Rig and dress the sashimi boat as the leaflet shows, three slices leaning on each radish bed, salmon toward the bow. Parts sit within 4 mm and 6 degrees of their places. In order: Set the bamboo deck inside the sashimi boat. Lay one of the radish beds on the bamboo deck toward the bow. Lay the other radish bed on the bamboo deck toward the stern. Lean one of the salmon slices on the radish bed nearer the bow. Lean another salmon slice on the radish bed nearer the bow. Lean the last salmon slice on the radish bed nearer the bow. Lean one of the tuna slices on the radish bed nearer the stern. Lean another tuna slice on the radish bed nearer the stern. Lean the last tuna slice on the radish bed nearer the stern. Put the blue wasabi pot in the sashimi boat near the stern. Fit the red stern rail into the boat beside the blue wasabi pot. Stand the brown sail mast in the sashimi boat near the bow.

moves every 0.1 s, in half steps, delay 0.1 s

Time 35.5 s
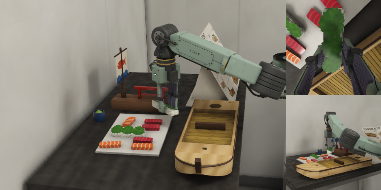C520 R516634594499600500587500549034e588601551

R565494397498568498500e598492467
R563496403500564498500e591494476
R558502412500558498500e583500480
R547508427500548500500e569496489
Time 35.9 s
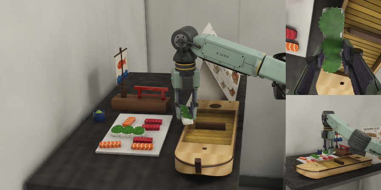C520 R530633572500600500600500502034e609600544

R536518443500538500500e551504490
R525524460500526498500
R513526479498514498500
R504522494
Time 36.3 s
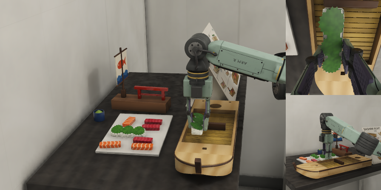C520 R537637561500600500597500477034e621601541

R500510500500500500500
hold
R500500500
hold
R500502500
R500512500
